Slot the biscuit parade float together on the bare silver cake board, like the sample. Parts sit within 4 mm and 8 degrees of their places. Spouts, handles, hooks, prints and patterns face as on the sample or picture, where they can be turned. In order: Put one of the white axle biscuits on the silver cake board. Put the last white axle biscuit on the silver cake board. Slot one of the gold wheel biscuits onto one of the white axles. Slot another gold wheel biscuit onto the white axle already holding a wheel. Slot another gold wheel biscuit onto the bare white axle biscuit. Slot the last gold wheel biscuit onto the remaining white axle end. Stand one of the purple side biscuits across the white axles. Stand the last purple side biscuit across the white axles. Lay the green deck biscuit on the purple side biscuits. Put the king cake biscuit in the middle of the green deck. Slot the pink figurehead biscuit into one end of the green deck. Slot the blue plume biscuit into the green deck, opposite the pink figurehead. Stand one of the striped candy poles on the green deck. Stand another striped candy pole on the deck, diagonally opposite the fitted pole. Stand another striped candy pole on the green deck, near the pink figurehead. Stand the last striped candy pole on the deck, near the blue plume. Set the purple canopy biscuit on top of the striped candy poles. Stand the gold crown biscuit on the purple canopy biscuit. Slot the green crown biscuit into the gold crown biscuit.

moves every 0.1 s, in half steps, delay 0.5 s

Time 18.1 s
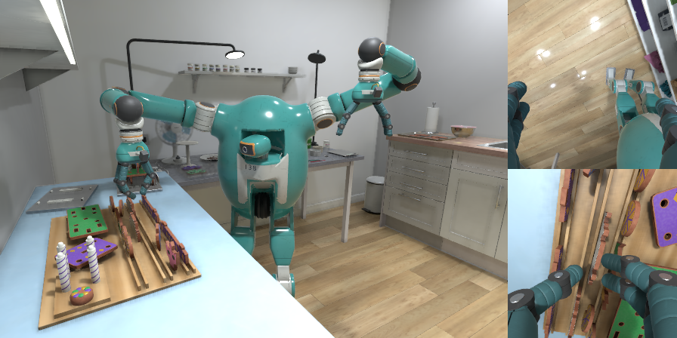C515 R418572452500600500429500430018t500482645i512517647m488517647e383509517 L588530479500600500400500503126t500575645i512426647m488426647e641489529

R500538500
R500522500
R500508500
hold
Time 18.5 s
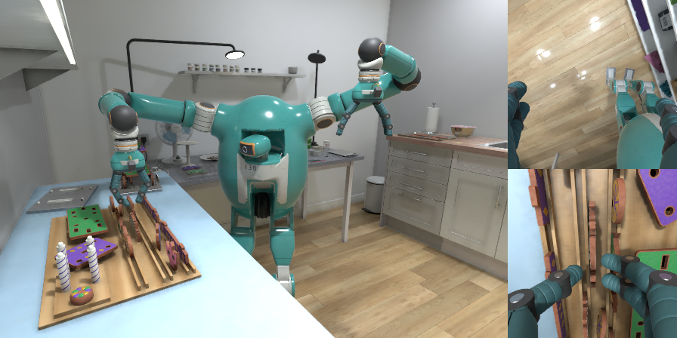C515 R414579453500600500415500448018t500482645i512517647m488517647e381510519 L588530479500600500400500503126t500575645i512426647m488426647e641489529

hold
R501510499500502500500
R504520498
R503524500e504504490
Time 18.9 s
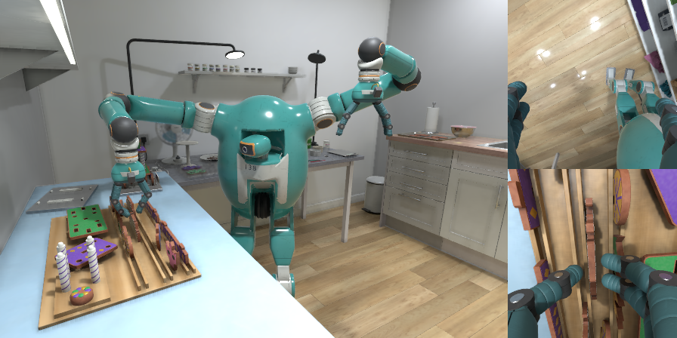C515 R414585453500600500414500449018t500482645i512517647m488517647e381513518 L588530479500600500400500503126t500575645i512426647m488426647e641489529

R501522499e503500494
R500512500
hold
hold
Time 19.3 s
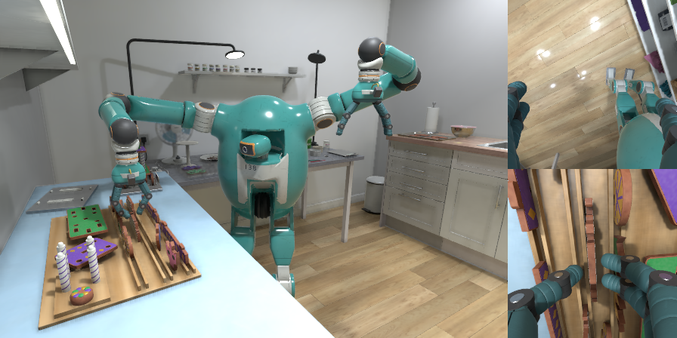C515 R414587453500600500413500450018t500482645i512517647m488517647e381514518 L588530479500600500400500503126t500575645i512426647m488426647e641489529

hold
Rt500504500i500496500m500496500
Ri500495500m500495500
Rt500504500
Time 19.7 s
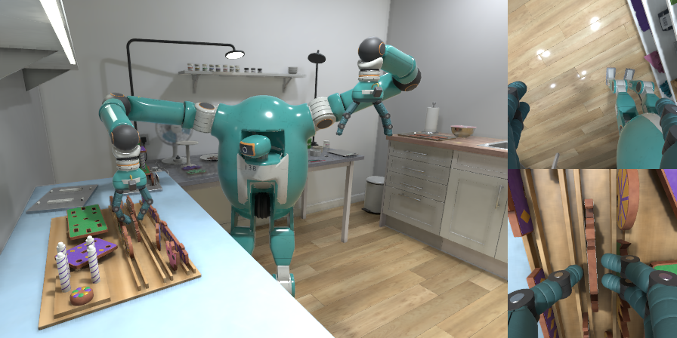C515 R415591452500600500413500450018t500482645i512517647m488517647e382514517 L588530479500600500400500503126t500575645i512426647m488426647e641489529

Rt500504500i500495500m500495500
Rt500504500i500495500m500495500
Rt500504500i500495500m500495500
Rt500499500i500495500m500495500
Rt500503499i500498499m500498499
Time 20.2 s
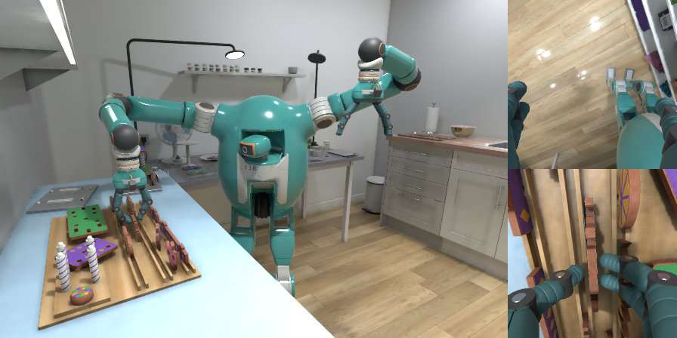C515 R414591453500600500413500450013t500484645i512515647m488515647e382514517 L588530479500600500400500503126t500575645i512426647m488426647e641489529

Rt500506497i500496498m500496498
Rt500509496
Ri500496498m500496498
Rt500508497i500495498m500494498
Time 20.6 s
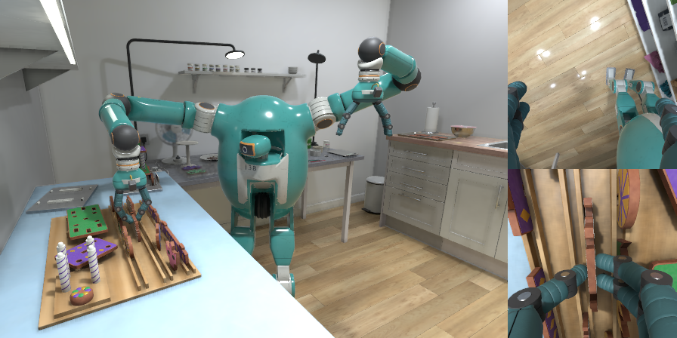C515 R414591453500600500413500450005t500487646i512510647m488510647e382514517 L588530479500600500400500503126t500575645i512426647m488426647e641489529

hold
Ri500494498
hold
R500496500
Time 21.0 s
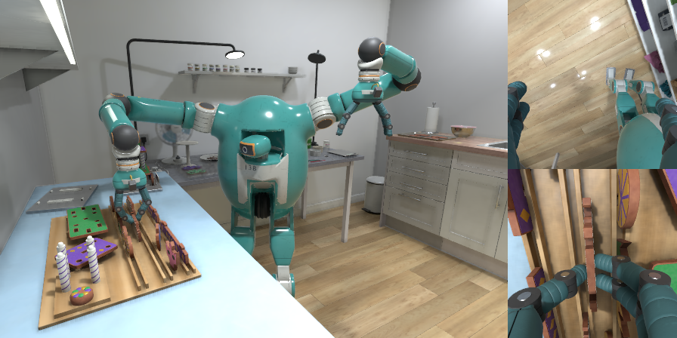C515 R414591453500600500413500450004t500488645i512509647m488509647e382514517 L588530479500600500400500503126t500575645i512426647m488426647e641489529

R500480500
R500460500
R501446499
R500436500
R500432500
R494436503
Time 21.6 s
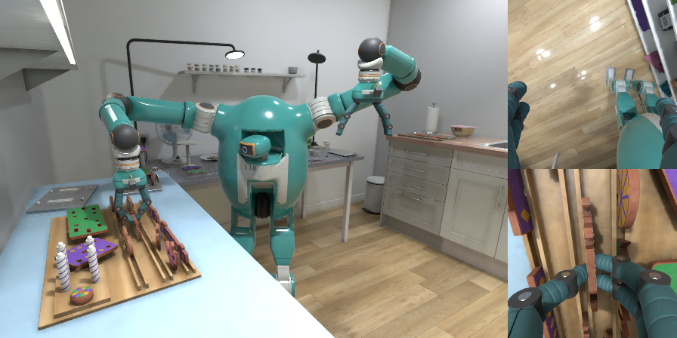C515 R414590453500600500413500450004t500488645i512509647m488509647e382514517 L588530479500600500400500503126t500575645i512426647m488426647e641489529

R474452522501490501500
R450470546501482501500
R431484564500476500500
R421494572500472500500
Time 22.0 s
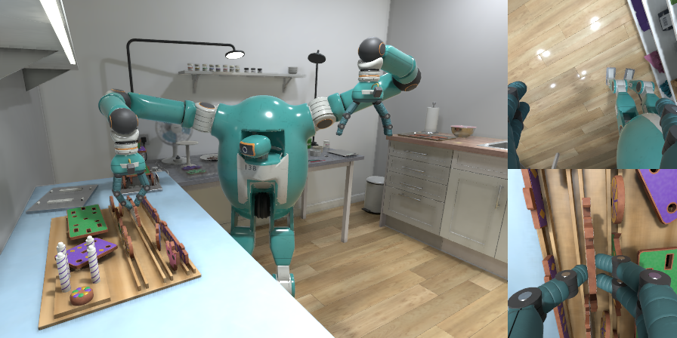C515 R415577453500600500413500450004t500488645i512509647m488509647e382511519 L588530479500600500400500503126t500575645i512426647m488426647e641489529

R420500573500470500500
R423502573500472500500
R421500574500472500500
R420500573499470501500
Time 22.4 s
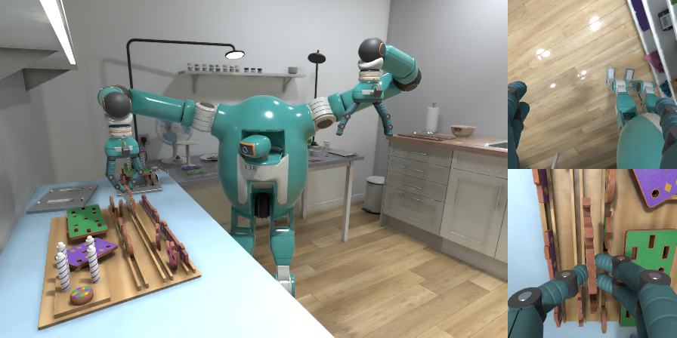C515 R407568459500600500418500442004t500488645i512509647m488509647e379507526 L588531479500600500400500503126t500575645i512426647m488426647e641489529

R420500573500470503500
R418500575501470501500e510490575
R418500575500470500500e513494572
R420500573499472501500e516494563
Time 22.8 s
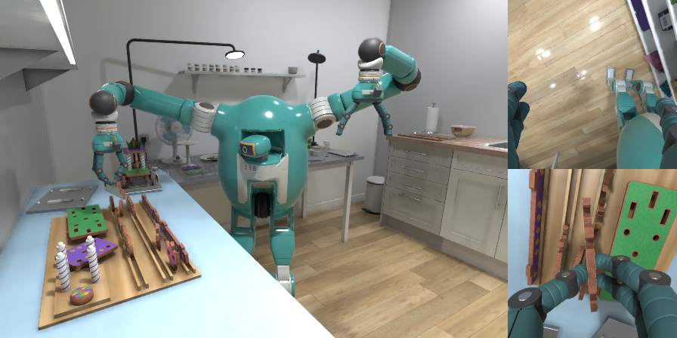C515 R387568478500600499435499424004t500488645i512509647m488509647e376502551 L588530479500600500400500503126t500575645i512426647m488426647e641489529

R418504575499472501500
R420508573500470500500
R420516573500470500500
R424522571500470500500
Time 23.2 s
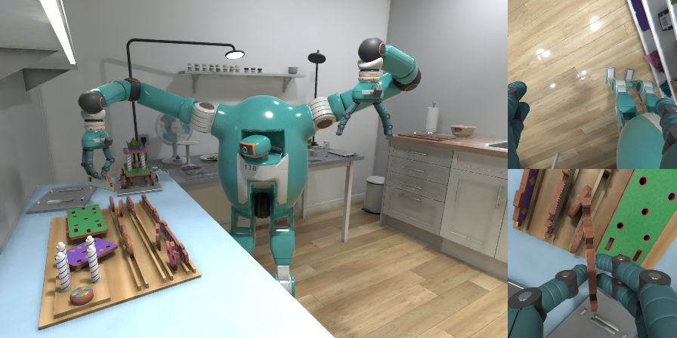C515 R372568492500600498451498413004t500488645i512509647m488509647e378499564 L588530479500600500400500503126t500575645i512426647m488426647e641489529

R424522571499472501500
R421522572499472501500e502512518
R421524572501470501500e498518511
R424524571500470500500
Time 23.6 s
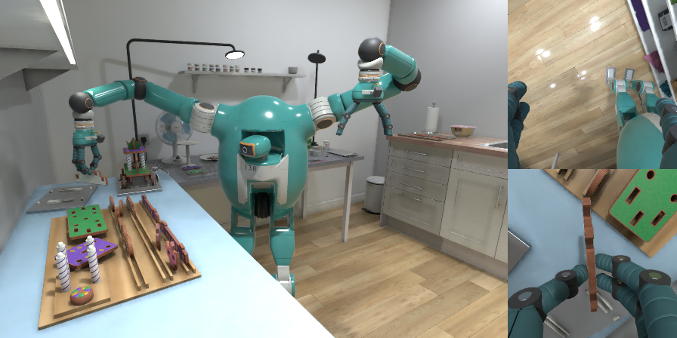C515 R354569508500600497471497404003t500489645i512509647m488509647e381498577 L588530479500600500400500503126t500575645i512426647m488426647e641490529

R422524570500470500500
R421524572499472501500
R427522568499472501500
R433522561500474500500
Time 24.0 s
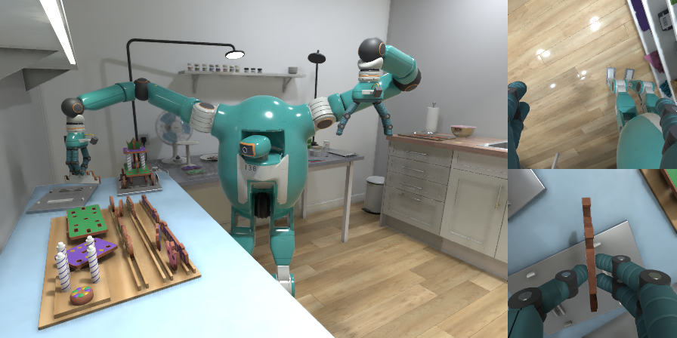C515 R337575524501600496492496400003t500489645i512509647m488509647e383499582 L588530479500600500400500503126t500575645i512426647m488426647e641490529

R448520545501480501500
R466514528500488503500
R484506515
hold
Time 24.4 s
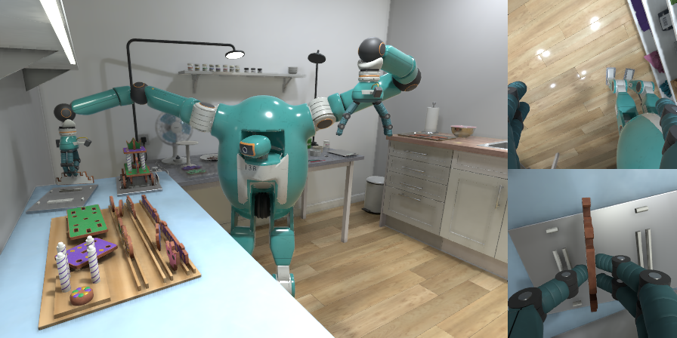C515 R320580540502600495513495401003t500489645i512509647m488509647e381503581 L588530479500600500400500503126t500575645i512426647m488426647e641489529

R500500500
hold
R500502500500498500500t500506498i500494497m500493497
R501506499
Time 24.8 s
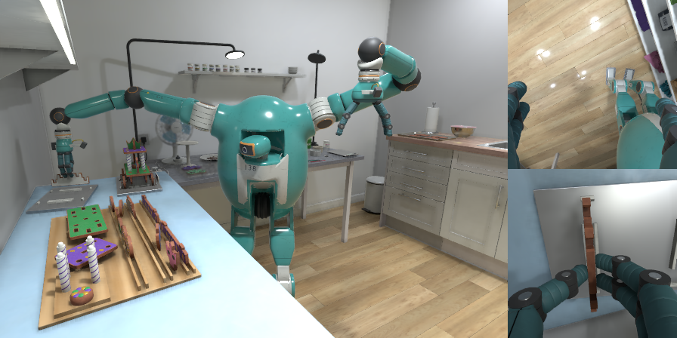C515 R310584549502600495526495404003t500489645i512509647m488509647e377507575 L588530479500600500400500503126t500575645i512426647m488426647e641489529

R503510494499498499500
R502512491496498499500
R501510493
R501506499499500499500
hold
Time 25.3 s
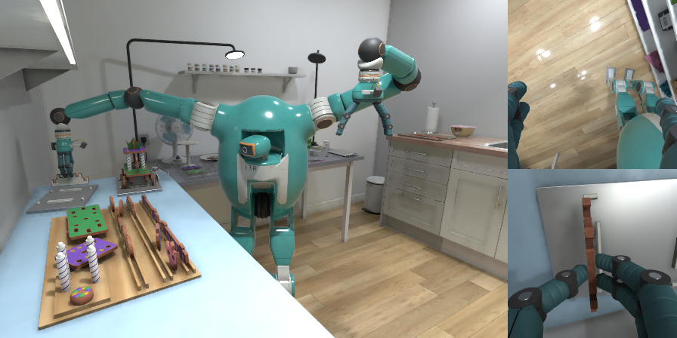C515 R310584549502600495527495404004t500488645i512509647m488509647e377508575 L588530479500600500400500503126t500575645i512426647m488426647e641489529

hold
R500502500503500503500
R501504499506502503500
R501506499506502503500
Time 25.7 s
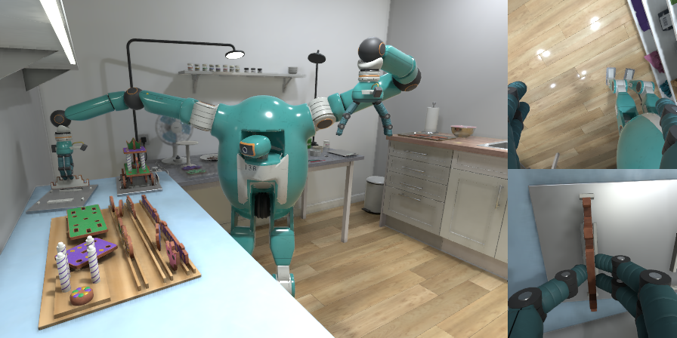C515 R310587548502600493528493404004t500488645i512509646m488509647e377509574 L588530479500600500400500503126t500575645i512426647m488426647e641489529

R500508497
R500512500503500500500
R500512500
R500508500
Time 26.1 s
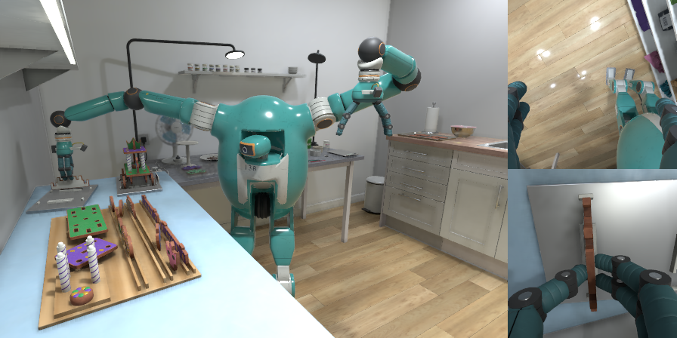C515 R310587547502600494528493404004t500488645i512509646m488509647e377508574 L588530479500600500400500503126t500575645i512426647m488426647e641489529

hold
hold
hold
Rt500504499i500498499m500497499
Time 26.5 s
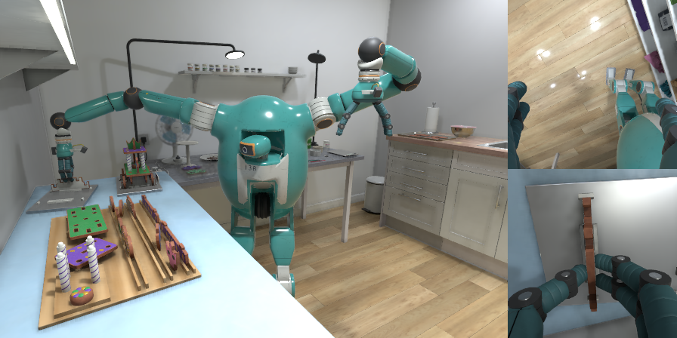C515 R310589547501600497527497404004t500488645i512509646m488509647e377508573 L588530479500600500400500503126t500575645i512426647m488426647e641489529

Rt500501500i500499500m500499500
Rt500498500i500501500m500502500
Rt500497500i500503500m500503500
Rt500496500i500504500m500504500
Rt500494500i500507500m500507500
Rt500497500
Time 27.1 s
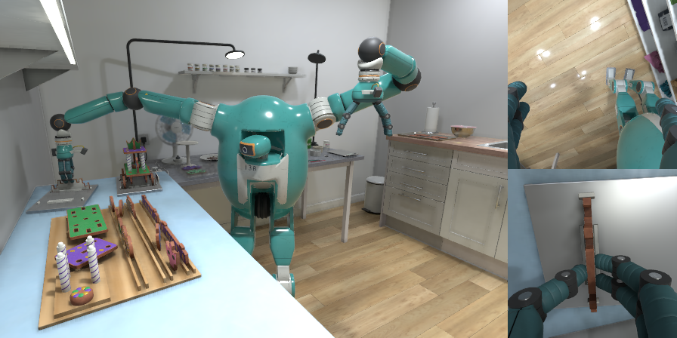C515 R310590547501600497527497404004t500488645i512509646m488509647e377509572 L588530479500600500400500503126t500575645i512426647m488426647e641489529

Rt500498500
hold
hold
R500494500
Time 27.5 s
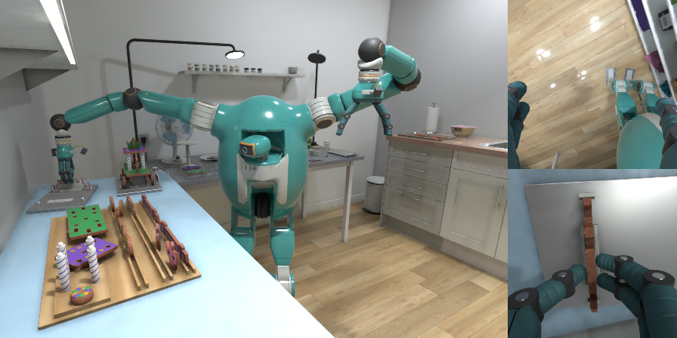C515 R310590547501600497527497404011t500484646i512512647m488512647e377509572 L588530479500600500400500503126t500575645i512426647m488426647e641489529

R500484500
R500478500
R500478500
R500484500
hold
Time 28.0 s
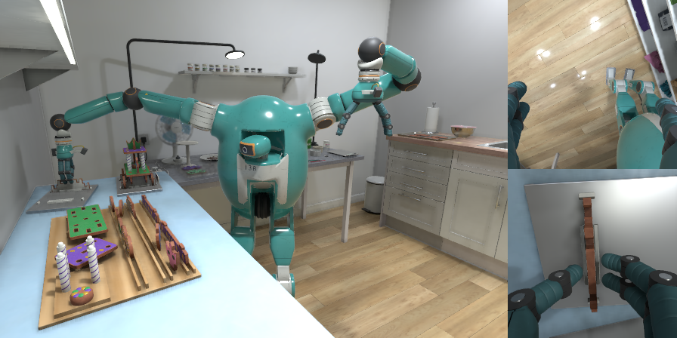C515 R310590547501600497527497404018t500482646i512517647m488517647e377509572 L588530479500600500400500503126t500575645i512426647m488426647e641489529

hold
hold
R517494491500498500500t500492500i500508500m500508500
R536488479500496497500t500484500i500516500m500516500
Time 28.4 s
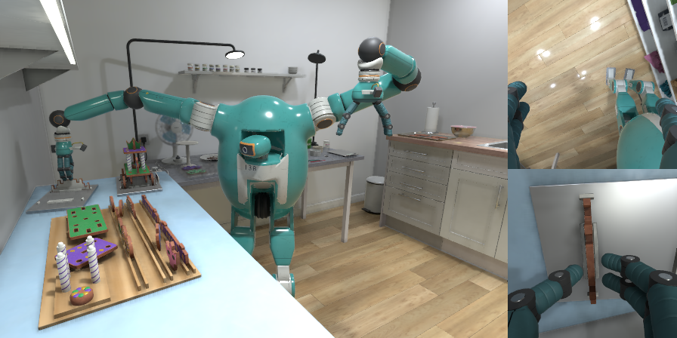C515 R310586547501600497527497404019t500482646i512517647m488517647e377507573 L588530479500600500400500503126t500575645i512426647m488426647e641489529

R556484465500492497500t500477500i500524500m500524500
R573482453503490497500t500473500i500527500m500527500
R582484445503490497500t500472500i500529500m500529500
R587490444503490494500t500477499i500523499m500523499
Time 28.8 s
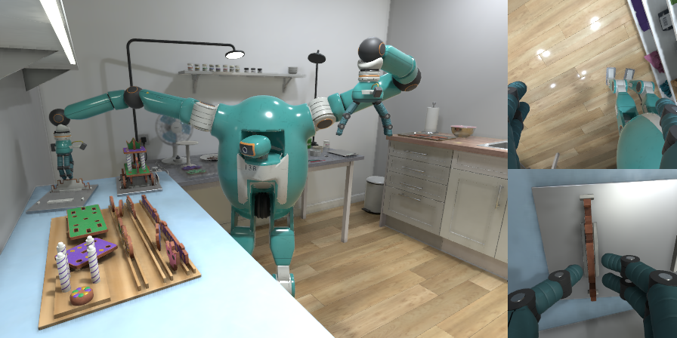C515 R311585547501600497527497404019t500481646i512517647m488517647e377507574 L588530479500600500400500503126t500575645i512426647m488426647e641489529

R588492442501490493500
R589492441501488493500e503498506
R591492442503488494500
R591492442503488494500i500501500
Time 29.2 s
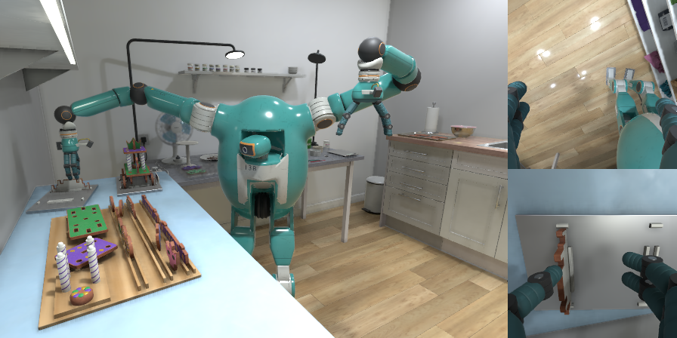C515 R324581538503600499533498406070t500456646i512543647m488543647e380503580 L588530479500600500400500503126t500575645i512426647m488426647e641489529

R588494442503488494500
R589494441503490494500
R588496442503490494500
R588496442503488494500
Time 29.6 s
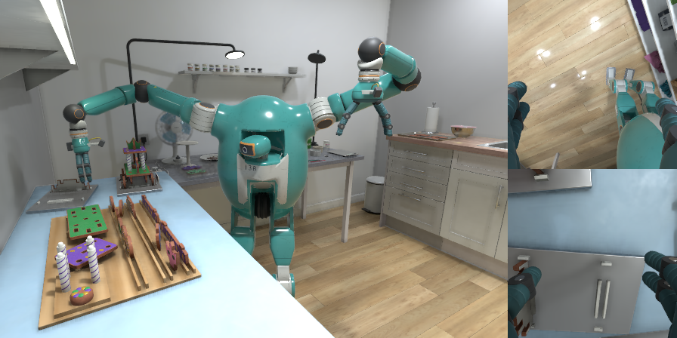C515 R344579526507600501541498409106t500438645i512561646m488561647e382501583 L588530479500600500400500503126t500575645i512426647m488426647e641489529

R591498442503488494500e484510458
R591498442503490494500
R588498442503490494500
R585502445503488494500
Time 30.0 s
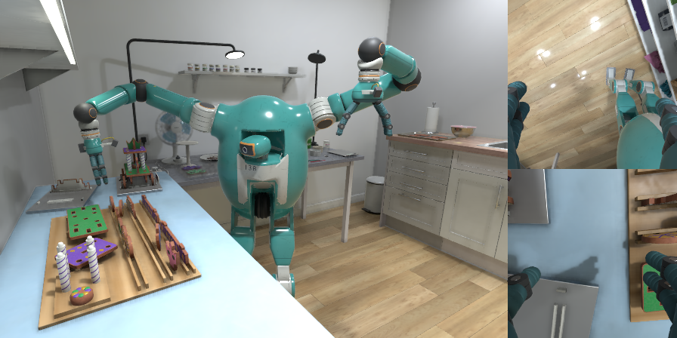C515 R364578513510599504548499412107t500437645i512561646m488561646e381500580 L588530479500600500400500503126t500575645i512426647m488426647e641489529

R567516456501490496500
R547530470
R522536485500498497500
R506536497
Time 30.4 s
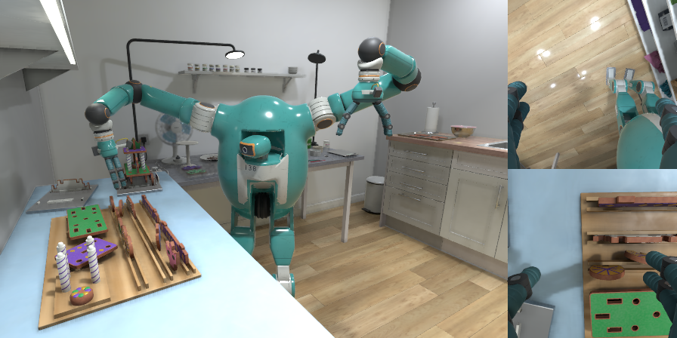C515 R384577500513599507556499417107t500437645i512561646m488561646e378501570 L588530479500600500400500503126t500575645i512426647m488426647e641489529

R499524501500500500500
hold
hold
hold
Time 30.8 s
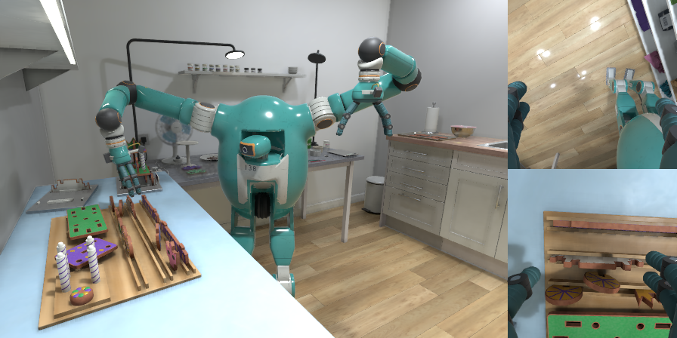C515 R397581492515598510560499420107t500437645i512561646m488561646e376502557 L588530479500600500400500503126t500575645i512426647m488426647e641489529

R499512499
R500524497497500500500
R500526497
R500522500
R499514501
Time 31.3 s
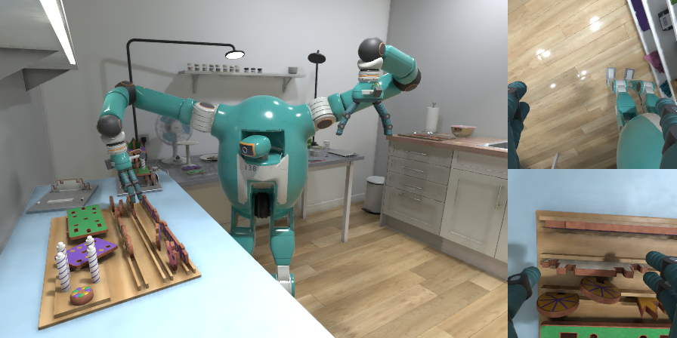C515 R397585492515598510560499420107t500437645i512561646m488561646e376503555 L588530479500600500400500503126t500575645i512426647m488426647e641489529

hold
R500500500
hold
Rt500505500i500495500m500495500
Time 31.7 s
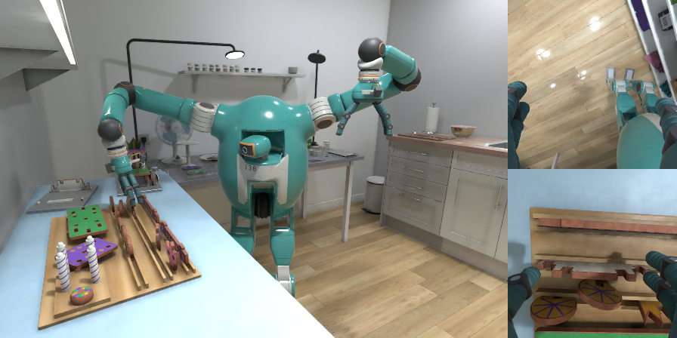C515 R397589491515598509560498420107t500437645i512561646m488561646e375503554 L588530479500600500400500503126t500575645i512426647m488426647e641489529

Rt500513500i500487500m500487500
Rt500504501i500497501m500497501
Ri500497500m500498500
Rt500505500i500495500m500495500
Rt500499500i500496500m500496500
Rt500500499m500498500
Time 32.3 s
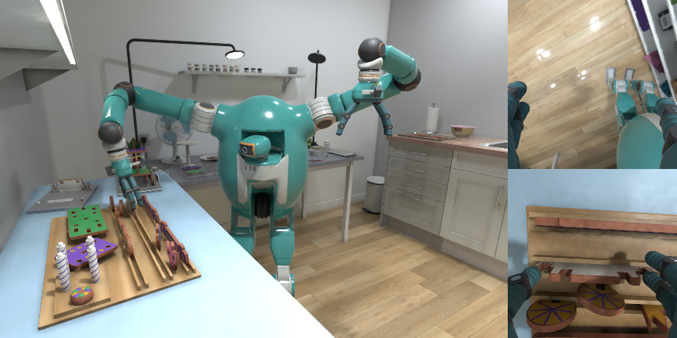C515 R397591492515599508560498420103t500439645i512559646m488559646e375504553 L588530479500600500400500503126t500575645i512426647m488426647e641489529

Rt500499500i500499500m500499500
Rt500505500i500496500m500496500
Rt500509500i500493500m500493500
Rt500509500m500493500
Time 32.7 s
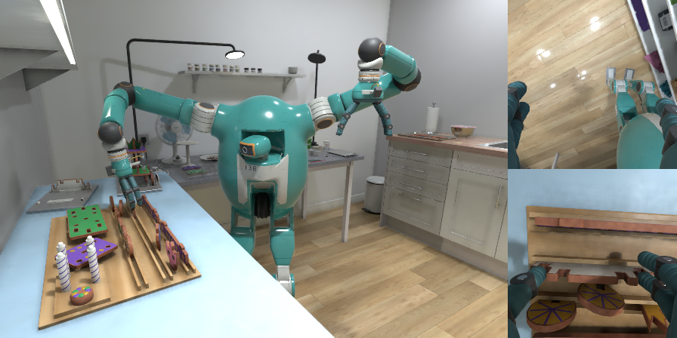C515 R397591492515599508560498420090t500445646i512552647m488552647e375504553 L588530479500600500400500503126t500575645i512426647m488426647e641489529

Rt500509500i500494500m500491500
Ri500496500m500490500
Rt500508500i500496500m500489500
Rm500490500
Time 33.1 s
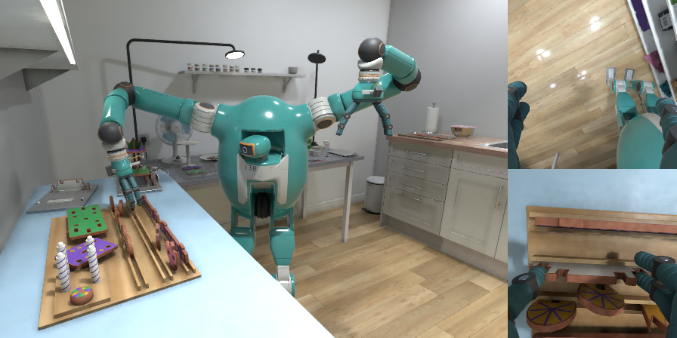C515 R397591492515599508560498420088t500445646i512549647m488551647e375504553 L588530479500600500400500503126t500575645i512426647m488426647e641489529

R500498500t500505500i500501500m500493500
R500480500t500503500i500503500
R500460500t500502500m500494500
R500446500i500503500m500495500
R501438499t500502500
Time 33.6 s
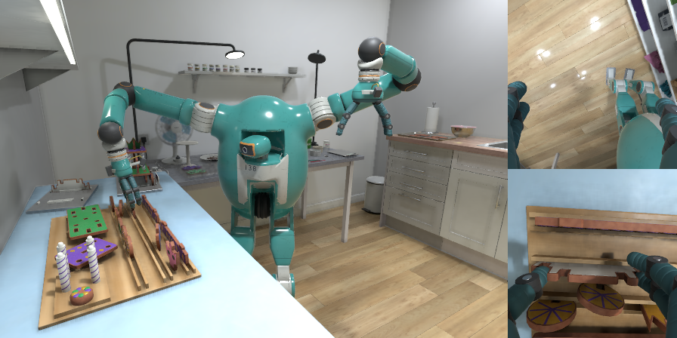C515 R397591492515599508560498420081t500448645i512542647m488551647e375504553 L588530479500600500400500503126t500575645i512426647m488426647e641489529

R500434500i500502500
R497436500
R483450504500510500500m500496500
R466468510500524500500
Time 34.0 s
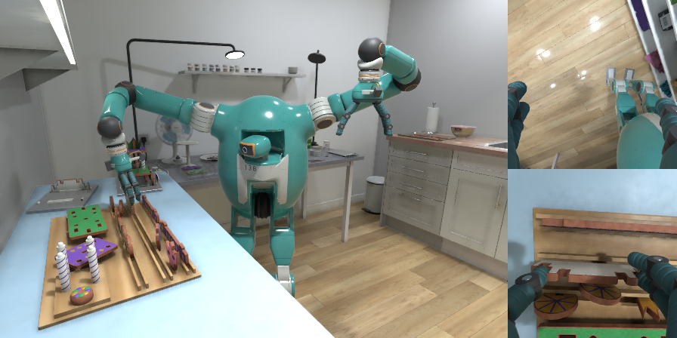C515 R397585492515599508560498420083t500447645i512544647m488551646e376503555 L588530479500600500400500503126t500575645i512426647m488426647e641489529

R455484513500532500500t500502500e501504528
R448496515501534499500
R445500515500536500500t500503501m500495501
R446504518501538501500
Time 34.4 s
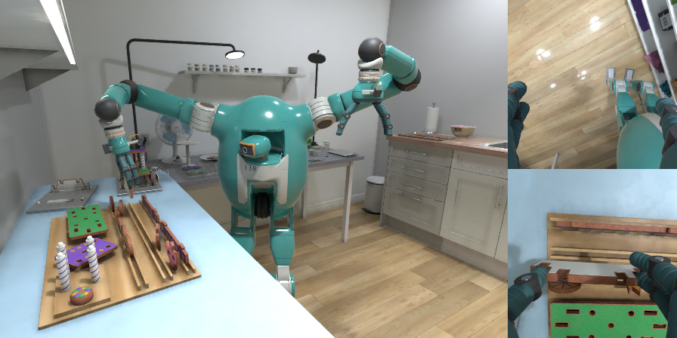C515 R397571492515599508560498420084t500447645i512546647m488551646e376501559 L588530479500600500400500503126t500575645i512426647m488426647e641489529

R445500515500538500500t500504501i500499500m500494501
R447500514500536500500t500506500i500498500m500493500
R447502517500536500500t500508500i500497500m500491500
R447502517499536501500i500497500
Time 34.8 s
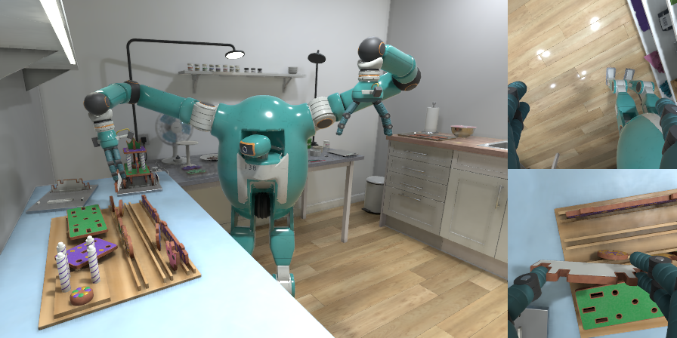C515 R386568494517598504539497408085t500447645i512546647m488551646e377502565 L588530479500600500400500503126t500575645i512426647m488426647e641489529

R447506517499536501500t500506500m500492500
R447512517500536500500t500505500i500499500m500493500
R445516515500538500500t500503500i500501500m500494500
R447516514501538501500i500502500
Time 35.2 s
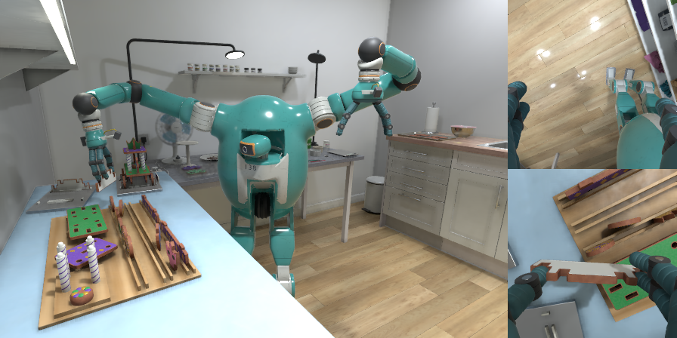C515 R375569498518598500511498401083t500447646i512545647m488551647e378501570 L588530479500600500400500503126t500575645i512426647m488426647e641489529

R448516515500536500500t500502500i500503500m500495500
R448518515500536500500
R447518517499536501500t500502500m500496500e499508499
R448516515499536501500e497508497
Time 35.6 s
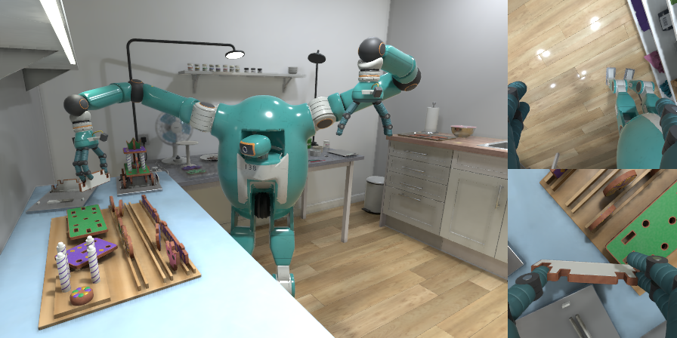C515 R363571501517598494483497401082t500448645i512543647m488551647e379500573 L588530479500600500400500503126t500575645i512426647m488426647e641489529

R447516514500536500500i500501500e497504494
R445514515500536500500
R447518517501536501500m500495500
R447518517501538501500t500504501i500499500m500494500
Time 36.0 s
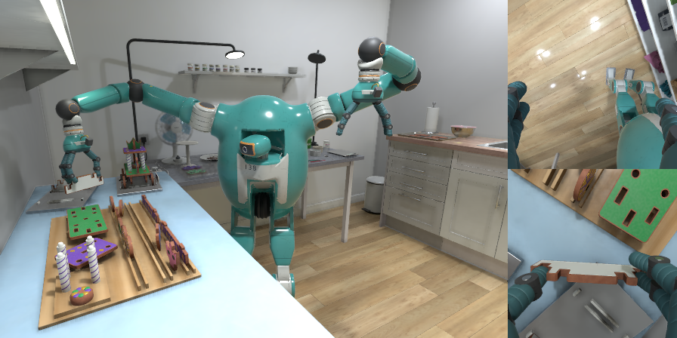C515 R351574504515598490456498410084t500447645i512545647m488551647e379500573 L588530479500600500400500503126t500575645i512426647m488426647e641489529

R450516514499538501500t500505501i500498500m500493500
R448516515499536501500
R451518515500534500500m500494500
R455518513500530500500
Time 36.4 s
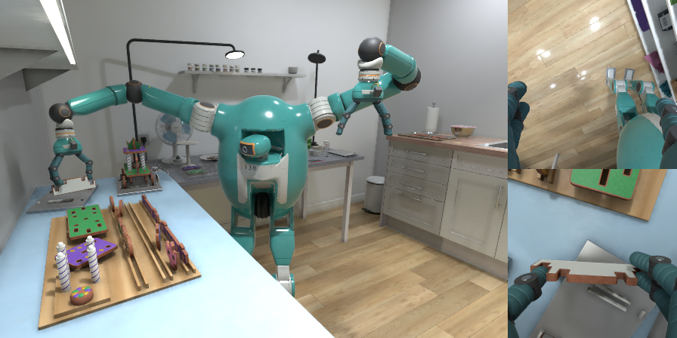C515 R339578508512598487433498426085t500447645i512546647m488551647e378501571 L588530479500600500400500503126t500575645i512426647m488426647e641489529

R465520509500524500500
R479522505500516500500t500504500i500501500m500495500
R490514502t500503500
hold
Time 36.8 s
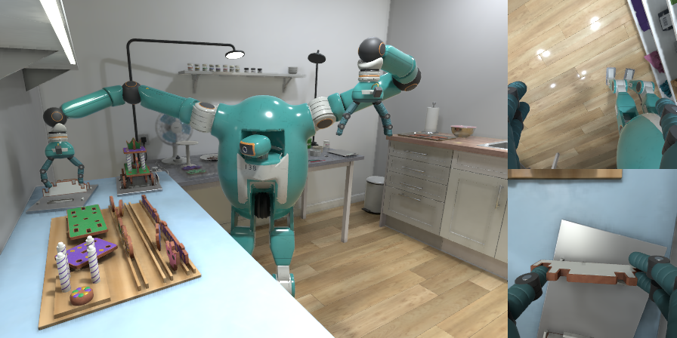C515 R327582511507598484415498448083t500447646i512544647m488551647e377502568 L588530479500600500400500503126t500575645i512426647m488426647e641489529

Rm500495500
Ri500501500
R500502500t500503500
R501506501
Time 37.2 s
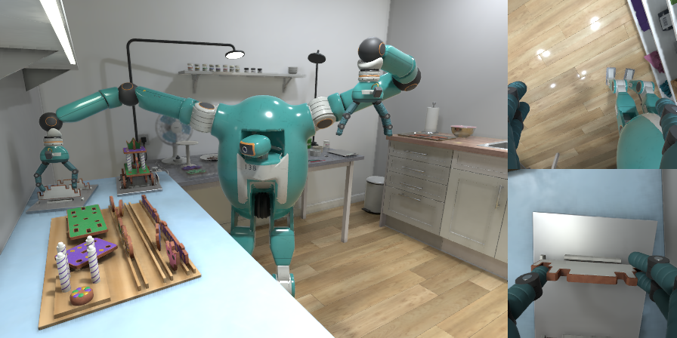C515 R321586513505598483408498462083t500447646i512544647m488551646e376504563 L588530479500600500400500503126t500575645i512426647m488426647e641489529

R500510503503500500500
R500510503
R500510500500500500500
R500510500
